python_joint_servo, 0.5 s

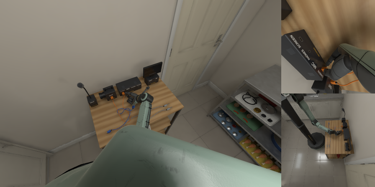R joints 82 18 78 44 -76 110, 355 -577 914, 96 -27 -9, -9 1 -100, 4, tips 18 40 147, 22 73 149, 8 55 76, -14 52 67. Torso joints 722. Base. Head -71 53. Camera 54 -70 1694, 20 -57 -80, -95 -32 0
arm.servo_j([1.427, 0.306, 1.365, 0.766, -1.326, 1.926])
arm.gripper.move(0.004)
arm.move_thumb(0.018, 0.040, 0.147)
arm.move_index(0.022, 0.073, 0.149)
arm.move_middle(0.008, 0.055, 0.076)
arm.move_ring(-0.014, 0.052, 0.067)
torso.move(0.722)
base.move(0.000, 0.000, 0.000)
head.move(-1.240, 0.925)

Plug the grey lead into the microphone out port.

arm.servo_j([1.475, 0.344, 1.489, 0.636, -1.516, 2.013])
arm.gripper.move(0.007)
arm.move_thumb(0.019, 0.037, 0.148)
arm.move_index(0.021, 0.074, 0.150)
arm.move_middle(0.008, 0.052, 0.084)
arm.move_ring(-0.014, 0.049, 0.078)
